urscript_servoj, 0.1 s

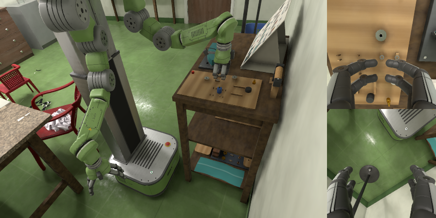R joints 68 -37 43 75 150 98 29, 176 -430 690, 0 0 -100, 60 80 0, 126, tips 18 -74 147, 18 74 147, -18 74 147, -18 -74 147. L joints -2 -8 56 65 119 149 31, 500 182 902, 0 0 -100, 0 100 0, 16, tips 19 16 131, 18 -16 131, -18 -16 131, -18 16 131. Torso joints 734. Base. Camera 692 -651 1483, -42 61 -67, 88 45 -14
servoj([1.1841, -0.6410, 0.7554, 1.3058, 2.6222, 1.7056, 0.5148]) # right
rq_move(0) # right
set_thumb([0.018, -0.074, 0.147]) # right
set_index([0.018, 0.074, 0.147]) # right
set_middle([-0.018, 0.074, 0.147]) # right
set_ring([-0.018, -0.074, 0.147]) # right
servoj([-0.0367, -0.1412, 0.9773, 1.1359, 2.0785, 2.6001, 0.5473]) # left
rq_move(223) # left
set_thumb([0.019, 0.016, 0.131]) # left
set_index([0.018, -0.016, 0.131]) # left
set_middle([-0.018, -0.016, 0.131]) # left
set_ring([-0.018, 0.016, 0.131]) # left
set_torso([0.734])
set_base([0.000, 0.000, 0.0000])

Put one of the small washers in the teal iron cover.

servoj([-0.0358, -0.1354, 0.9558, 1.1443, 2.0921, 2.5835, 0.5599]) # left
set_index([0.018, -0.015, 0.131]) # left
set_base([0.000, 0.000, -0.0001])
